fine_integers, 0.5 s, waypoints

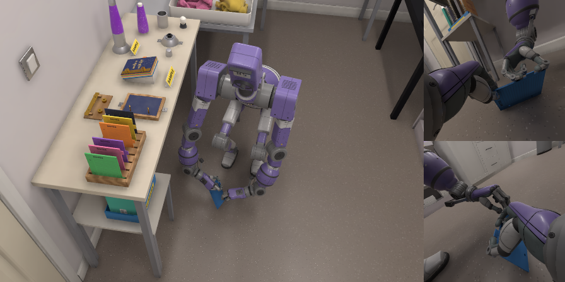R 279 -72 103, -50 66 -56, 80 60 -1, 17, tips 17 24 107, 18 70 107, 6 43 73, -10 40 64. L 360 -25 95, 11 -57 -82, -54 65 -53, 0, tips 15 -40 124, 21 -54 125, 7 -53 125, -10 -43 55. Base. Camera 1500 251 2012, -61 -20 -77, -32 95 2
27875,-7189,10344,-10005,-19752,-5138,1732,1698,2420,10661,1759,6987,10738,614,4318,7284,-1004,4043,6416,36022,-2466,9483,8812,-27970,9284,0,1475,-4032,12428,2066,-5384,12499,701,-5340,12543,-1006,-4334,5545,0,0,0

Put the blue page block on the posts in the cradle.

28242,-7827,11209,-10005,-19754,-5140,1731,1751,2452,10698,1663,6980,10751,615,4333,7339,-1004,4043,6616,36041,-2469,9506,8812,-27958,9290,0,1775,-7332,10728,1970,-3800,11754,498,-3339,11343,-1005,-4358,5551,-14,0,0
